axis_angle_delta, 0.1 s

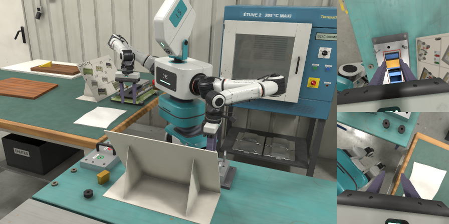R 300 -150 1066, 0 0 -100, 73 -68 0, 57. L 208 471 989, 0 0 -100, 81 59 0, 47. Base. Camera 947 1294 1622, -50 -79 -37, -85 53 1

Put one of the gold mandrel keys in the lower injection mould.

right position: -0.1 0.0 0.0
left position: 0.0 -0.1 -1.1; rotation: 0.96 0.22 0.14 0.1; gripper: 3.7
base: 0.0 0.0 0.0
